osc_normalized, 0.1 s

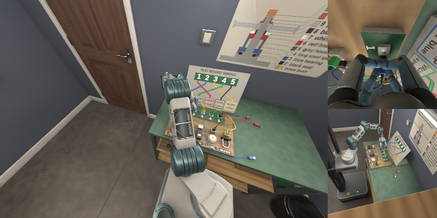R 561 153 66, 1 -56 -83, 74 -55 38, 13, tips 0 -12 152, 8 0 150, 0 19 156, -18 0 156. Base. Head 20 52. Camera 10 188 706, 58 21 -79, 33 -94 0

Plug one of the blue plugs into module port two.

[0.000, 0.000, -0.005, 0.000, 0.000, 0.000, 1.00, 0.000, -0.019, 0.014, 0.027, 0.000, 0.022, 0.000, 0.021, 0.020, -0.020, 0.000, 0.020, 0.000, 0.000, 0.000, 0.000, 0.000]
